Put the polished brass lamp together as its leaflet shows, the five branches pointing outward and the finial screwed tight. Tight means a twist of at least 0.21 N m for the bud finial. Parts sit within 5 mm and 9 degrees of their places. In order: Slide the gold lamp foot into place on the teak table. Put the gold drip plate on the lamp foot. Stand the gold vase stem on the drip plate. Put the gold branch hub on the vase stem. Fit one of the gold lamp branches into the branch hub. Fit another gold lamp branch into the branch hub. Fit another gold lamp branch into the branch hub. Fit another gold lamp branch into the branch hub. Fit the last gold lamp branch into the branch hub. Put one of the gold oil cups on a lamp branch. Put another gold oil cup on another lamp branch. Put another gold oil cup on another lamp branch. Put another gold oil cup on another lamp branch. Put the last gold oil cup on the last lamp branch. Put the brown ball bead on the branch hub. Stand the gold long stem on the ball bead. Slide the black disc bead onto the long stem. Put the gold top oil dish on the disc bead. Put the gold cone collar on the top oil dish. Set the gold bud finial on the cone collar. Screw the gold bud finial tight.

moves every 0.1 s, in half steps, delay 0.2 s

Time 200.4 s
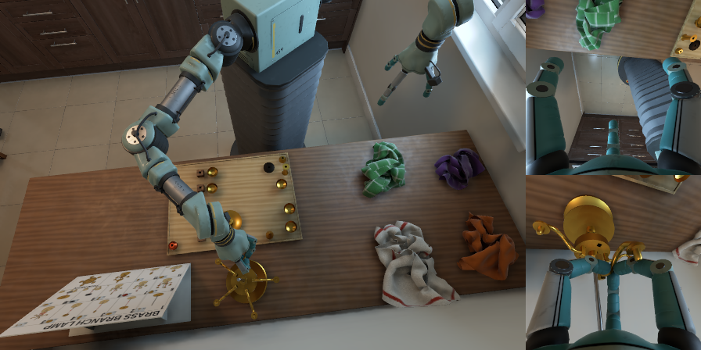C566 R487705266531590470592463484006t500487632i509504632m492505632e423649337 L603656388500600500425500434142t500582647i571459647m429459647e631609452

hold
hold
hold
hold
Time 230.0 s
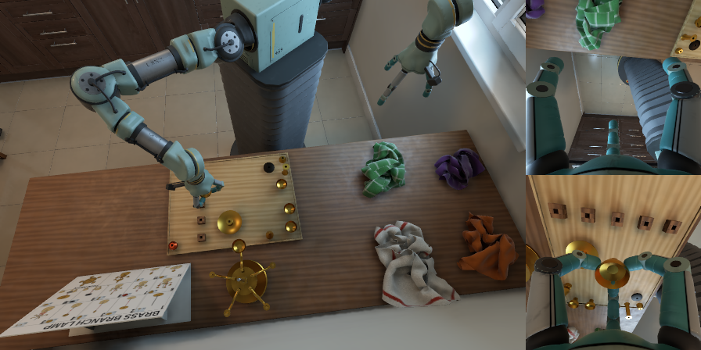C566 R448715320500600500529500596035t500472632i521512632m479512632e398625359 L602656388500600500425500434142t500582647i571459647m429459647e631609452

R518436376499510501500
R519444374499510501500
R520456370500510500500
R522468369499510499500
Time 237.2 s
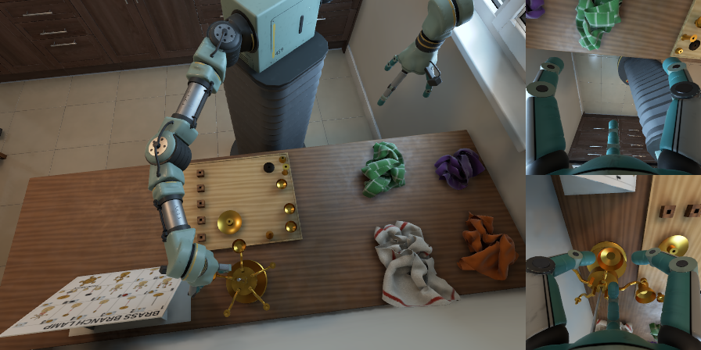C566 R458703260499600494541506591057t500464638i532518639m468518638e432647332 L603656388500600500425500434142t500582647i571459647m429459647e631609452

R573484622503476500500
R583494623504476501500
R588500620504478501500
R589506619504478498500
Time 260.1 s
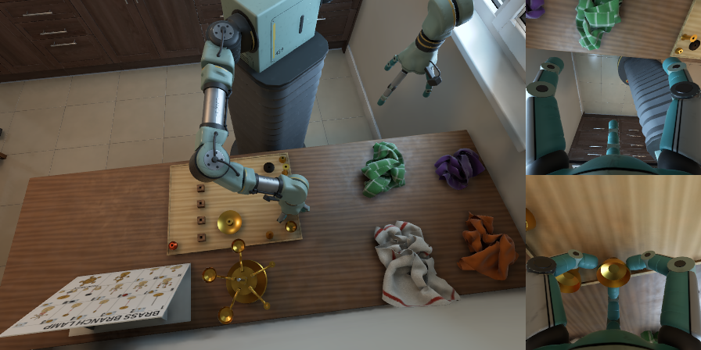C566 R523749318500600500561500579041t500469633i523513632m476514633e463654325 L602656388500600500425500434142t500582647i571459647m429459647e631608452

Rt500499500i498499499m502499499
Rt500501499i496498497m505497497
Rm506497497
Ri498499499m504498498
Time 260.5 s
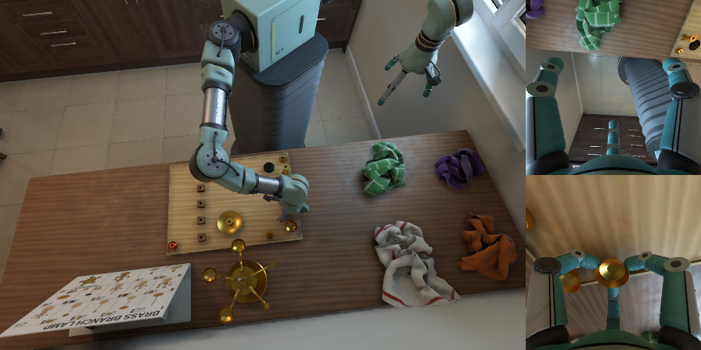C566 R523749318500600500561500579038t500470633i522512633m477513633e463654325 L603656388500600500425500434142t500582647i571459647m429459647e631608452

Ri498499499m504498498
Rt500502499i497498499
Rt500503499m505498498
hold
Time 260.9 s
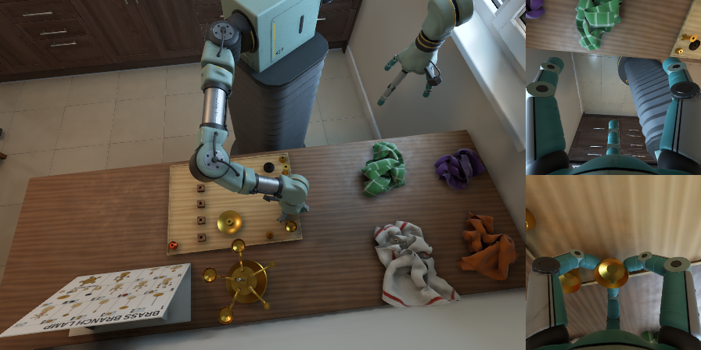C566 R523749318500600500561500579037t500470633i521512632m479512632e463654325 L602656388500600500425500434142t500582647i571459647m429459647e631608452

Ri496498498
Rm504497498
R500484503
R500472503
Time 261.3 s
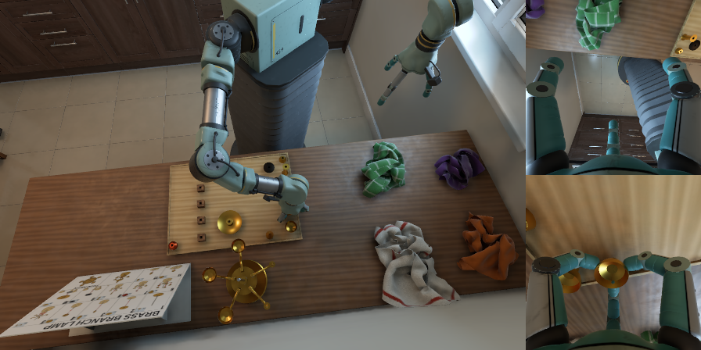C566 R523749318500600500561500579036t500470633i521512632m479512632e463654325 L602656388500600500425500434142t500582647i571459647m429459647e631608452

R500454503
R497442503
R499426501
R497412500
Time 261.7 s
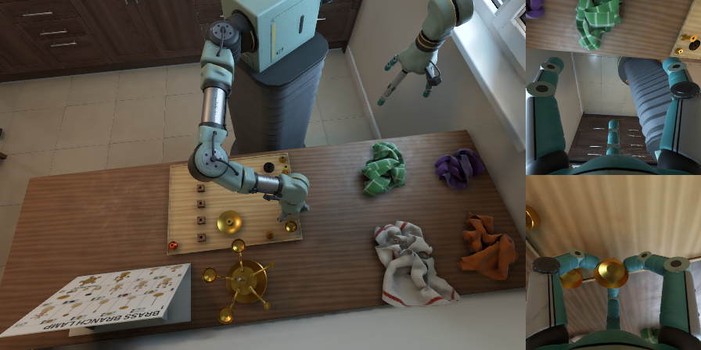C566 R523745318500600500561500579036t500470633i521511632m479512632e461651325 L603656388500600500425500434142t500582647i571459647m429459647e631608452

R495396487500498500500
R490384472500496500500
R483382450500494500500e480434498
R475386432501490501500e482434502
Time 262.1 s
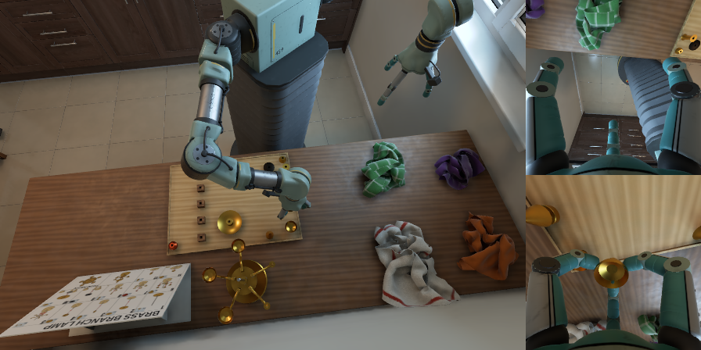C566 R523731316500600500561500579036t500470633i521511632m479512632e457643324 L602656388500600500425500434142t500582647i571459647m429459647e631608452

R470394417501488501500
R467402405501488501500
R465414396500488500500
R462428387500488500500
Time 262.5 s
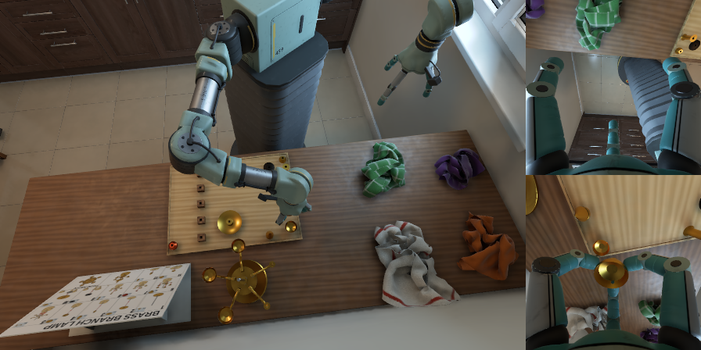C566 R519713305500600500557500582036t500470633i521511632m479512632e454633325 L602656388500600500425500434142t500582647i571459647m429459647e631609452

R457446380500486500500
R457462378499486501500
R459476379497486500500m503496498
R461490389497488500500
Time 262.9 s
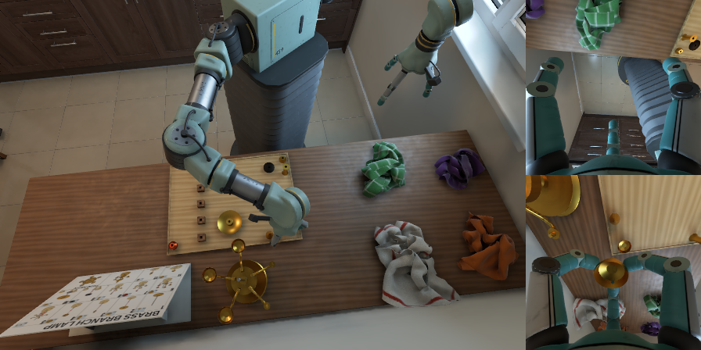C566 R513703286500600501551499586036t500470633i521511632m479512632e456629325 L602656388500600500425500434142t500582647i571459647m429459647e631608452

R467506408497490500500
R474520430
R484528458499496501500
R491526481
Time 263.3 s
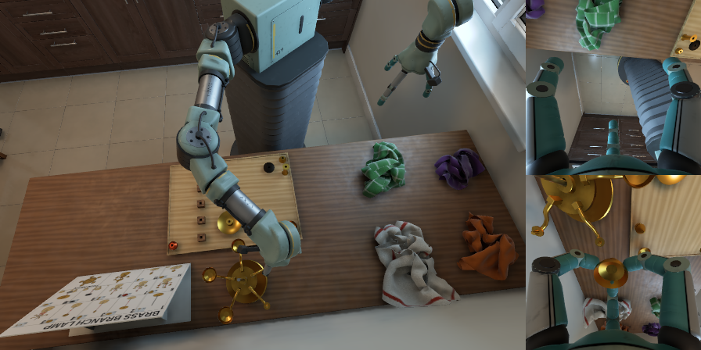C566 R507702268500600501545499589036t500470633i521511631m478511632e465632323 L602656388500600500425500434142t500582647i571459647m429459647e631608452

R497516494t500503498i497499499m504498498
R499508501
hold
hold
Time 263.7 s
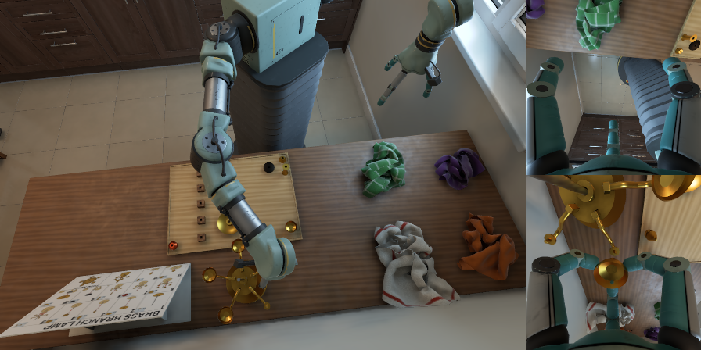C566 R505706263500600501544500590036t500470632i521511632m478511632e469635323 L602656388500600500425500434142t500582647i571459647m429459647e631608452

hold
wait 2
R499494507
hold
R499494507
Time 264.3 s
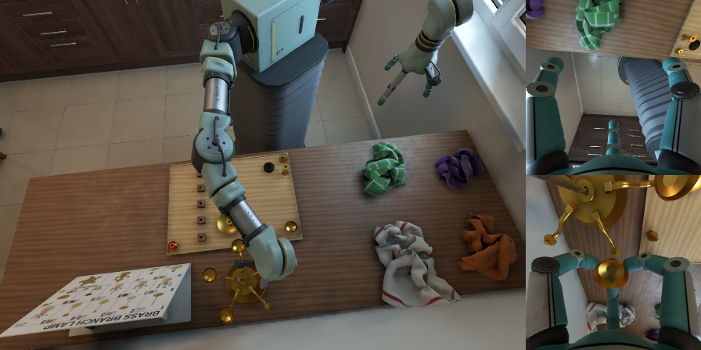C566 R505707263500600500544500590036t500470632i521512632m478511632e469635323 L602656388500600500425500434142t500582647i571459647m429459647e631608452

hold
hold
hold
Ri498498499m504497498
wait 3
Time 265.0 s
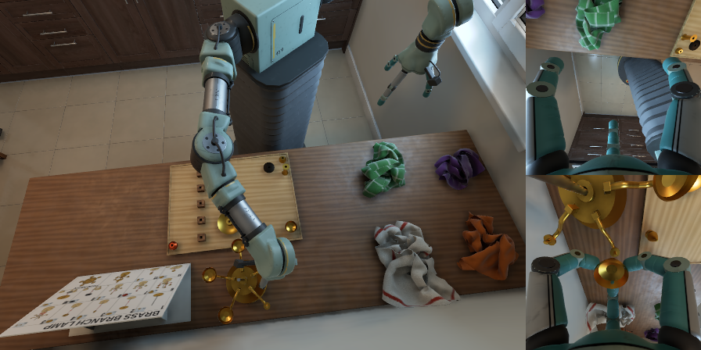C566 R505706263500600500544500590036t500470632i521511632m478511632e468635323 L602656388500600500425500434142t500582647i571459647m429459647e631608452

R499504510496500502500
R501514514492500503500
R501522514489500503500
R501526514
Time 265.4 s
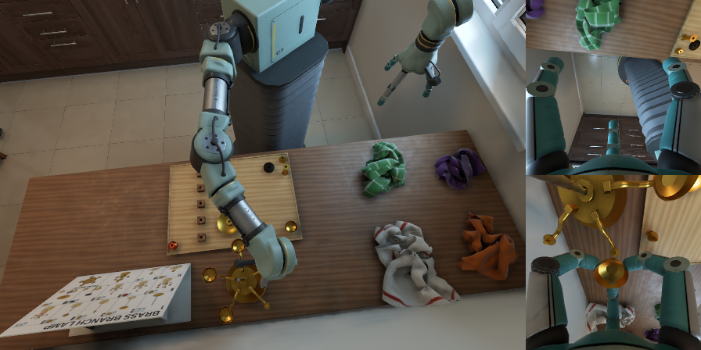C566 R505708264499600499544502590036t500470632i521511632m478511632e467635323 L602656388500600500425500434142t500582647i571459647m429459647e631608452

R499524510493500502500
R500522508
R500518506
R500516506
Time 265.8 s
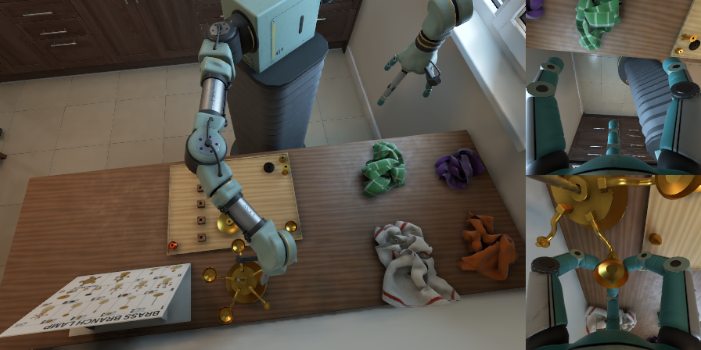C566 R505712265498600494544506590036t500470632i521511632m478511632e464636323 L602656388500600500425500434142t500582647i571459647m429459647e631608452

R500514503
R499512504
hold
hold
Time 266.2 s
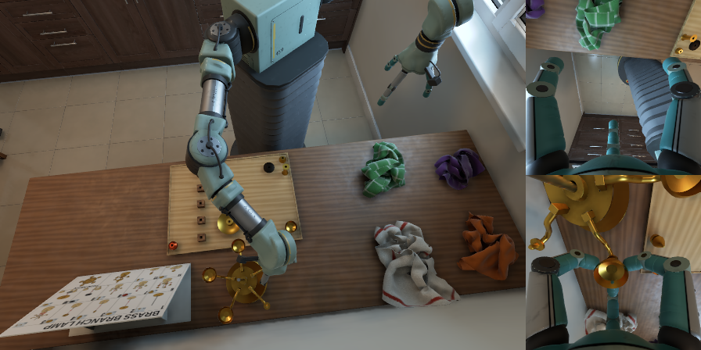C566 R506715265498600494544506590036t500470632i521511632m478511632e465638323 L602656388500600500425500434142t500582647i571459647m429459647e631608452

hold
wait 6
R496496510
R492496517
R486496525
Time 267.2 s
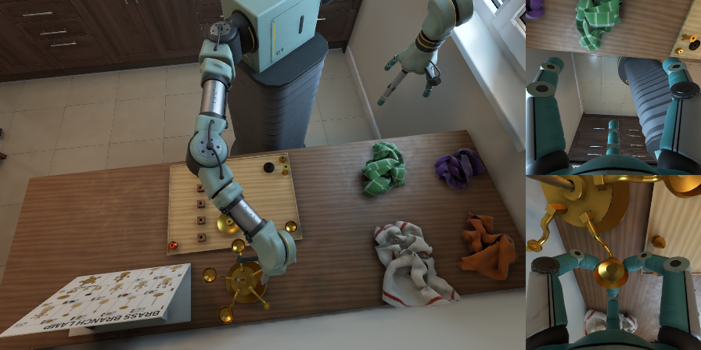C566 R505716265498600494544506590036t500470632i521511632m478511632e464639323 L602656388500600500425500434142t500582647i571459647m429459647e631608452

R479496532
R473496535i497498499m504497498
R471496535
R469496534
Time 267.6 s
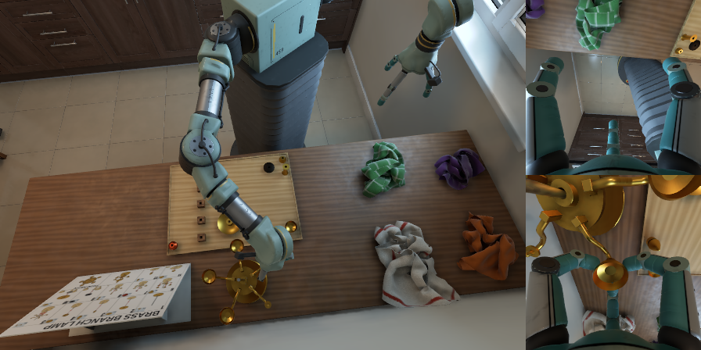C566 R503716269498600494544506590034t500471632i521511632m479511632e458637324 L602656388500600500425500434142t500582647i571459647m429459647e631608452

R467496530
R466496529
R463496526
R462496525
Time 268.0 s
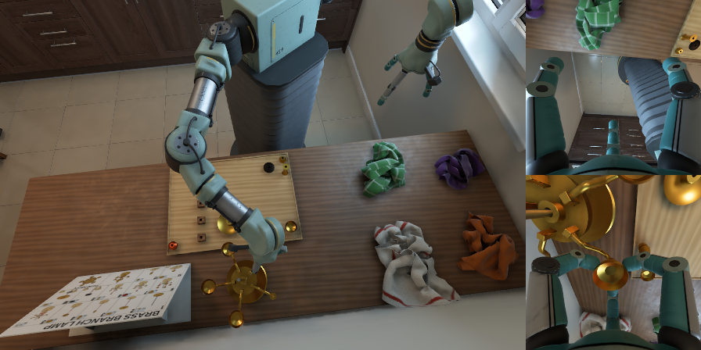C566 R498716274498600494544507590034t500471632i520510632m479511632e450636325 L602656388500600500425500434142t500582647i571459647m429459647e631608452

R459496522
R458496519
R458496516
R458496513
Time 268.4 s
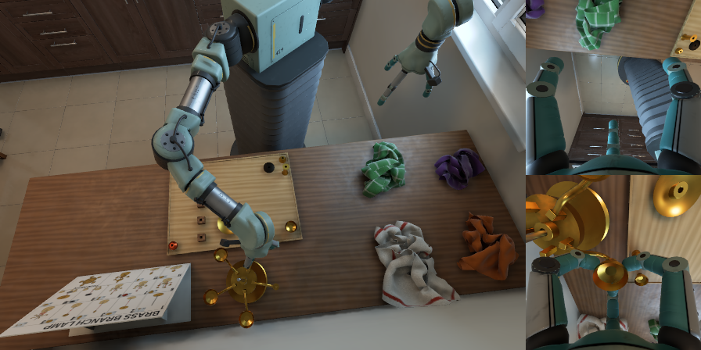C566 R491716277498600494544507590034t500471632i520510632m479511632e443636327 L602656388500600500425500434142t500582647i571459647m429459647e631609452

R458496511
R458496508
R458496505
R458496502
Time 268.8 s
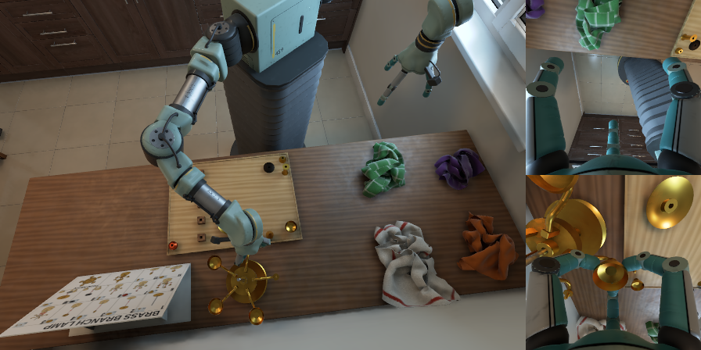C566 R485716278498600494544506590034t500471632i520510632m479511632e437636329 L602656388500600500425500434142t500582647i571459647m429459647e631609452

R459496501
R464496498
R472496499
Rm503497498
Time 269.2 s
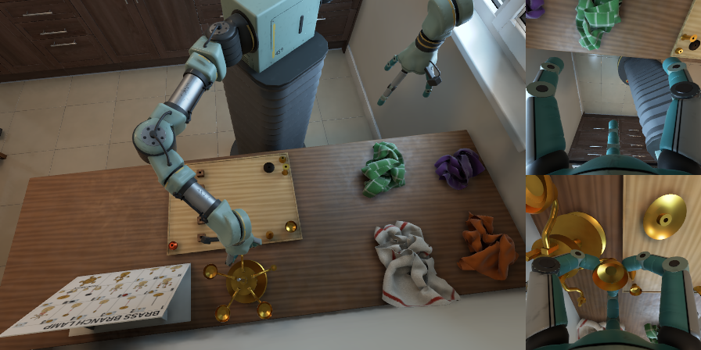C566 R478716278498600494544506590034t500471632i520510632m480511632e432636331 L602656388500600500425500434142t500582647i571459647m429459647e631609452

hold
hold
R500496503
hold
hold
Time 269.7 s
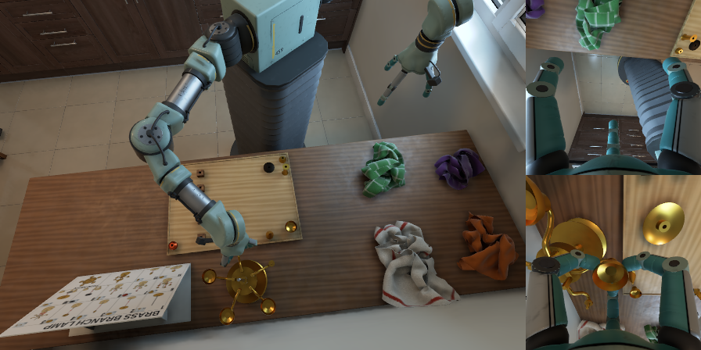C566 R476716278498600494544506590034t500471632i520510632m480511632e431636331 L603656388500600500425500434142t500582647i571459647m429459647e631609452

hold
hold
R499496501
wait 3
Ri498499499m502497499
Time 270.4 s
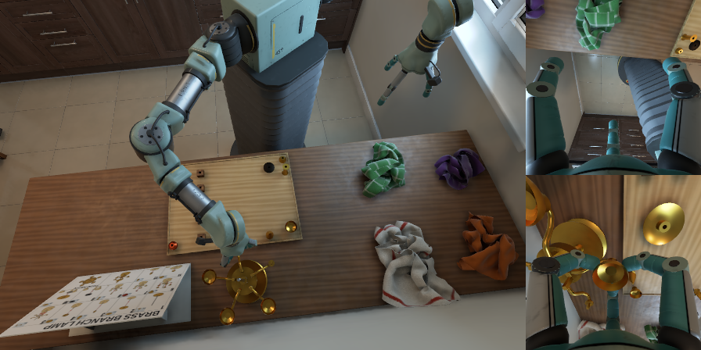C566 R476716277498600494544506590034t500471632i520510632m480511632e431636331 L602656388500600500425500434142t500582647i571459647m429459647e631609452

Rt500501500i499500500m501499500
Rt500499501i501500500m499500500
Rt500498502i502501500m498501500
Rt500495506i503502500m497502500
Ri504502500m496502500
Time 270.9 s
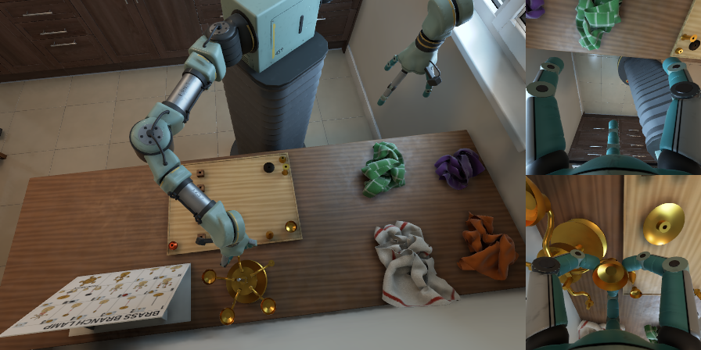C566 R476716277498600494544506590036t500470633i521510632m479511632e431636331 L602656388500600500425500434142t500582647i571459647m429459647e631609452

Rt500495507i510506506m491506506
Rt500494504i509506506
Rt500498500
hold
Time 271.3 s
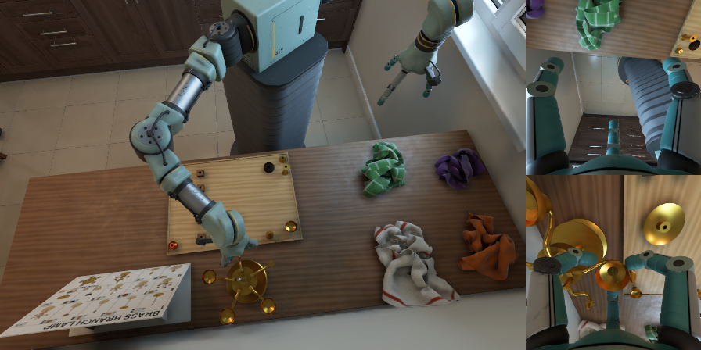C566 R476716277498600494544506590050t500464640i528515635m472515636e431636331 L602656388500600500425500434142t500582647i571459647m429459647e631609452

Rt500500499i501501501m499501501
Rt500500499
hold
R500486503
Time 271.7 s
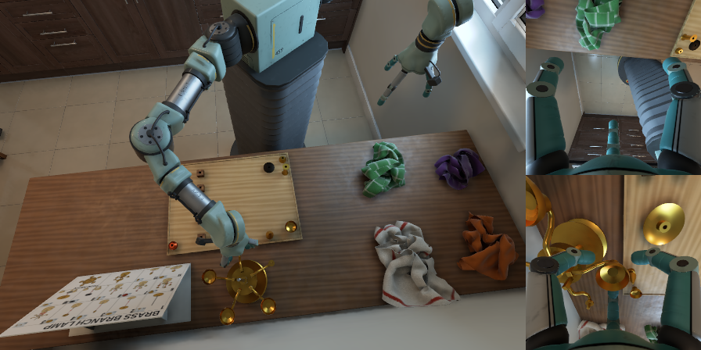C566 R476716277498600494544506590058t500463640i532518638m468518638e431636331 L602656388500600500425500434142t500582647i571459647m429459647e631609452

R500474503
R502458504e508478497
R505448507e504476498
R520440513
